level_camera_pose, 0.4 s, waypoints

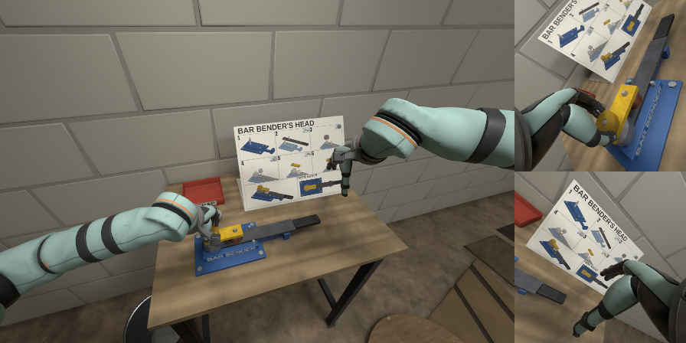R 197 304 368, 0 100 0, -1 0 100, 81, tips 13 -10 103, 18 89 104, 3 90 105. L -125 452 319, 0 100 0, -17 0 -99, 36, tips 13 -16 105, 18 -65 106, 3 -65 105. Base. Camera 548, 0 61 79, 100 0 0
R549576342500600500499500600081t500500500i500500500m500500500 L469613330500600500483500401036t500500500i500500500m500500500 B500500500

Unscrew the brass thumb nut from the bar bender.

L469613330500600500504500400017t504463485i499527491m501516496
